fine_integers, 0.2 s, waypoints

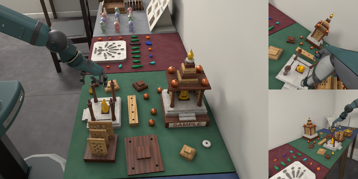R 517 63 195, -11 14 -98, 99 -11 -12, 53, tips 15 -1 125, 15 91 126, 6 44 74. Base. Camera 685 -630 766, -1 75 -66, 100 -2 -4
51696,6327,19543,-22150,-19747,-142,5320,1528,-88,12456,1520,9089,12551,590,4376,7410,0,0,0

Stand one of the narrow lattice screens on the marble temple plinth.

52823,1859,19658,-23618,-15693,-169,4802,1527,311,12406,1520,8663,11995,601,4387,7492,-3,0,3
